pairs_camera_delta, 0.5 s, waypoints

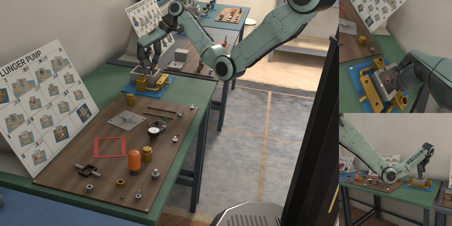R -92 -210 1549, -6 88 48, -97 6 -24, 5, tips 20 39 149, 21 74 150, 8 53 90, -14 48 80. Base. Camera 1458, 6 -88 -48

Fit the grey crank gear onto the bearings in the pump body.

position x=+7 y=-106 z=-58 grip=-1 thumb thumb_x=+0 thumb_y=+0 thumb_z=+0 index index_x=+0 index_y=+1 index_z=+0 middle middle_x=+0 middle_y=+0 middle_z=+0 ring ring_x=+0 ring_y=+0 ring_z=+0 | base forward=+0 left=+0 turn_left=+0.0
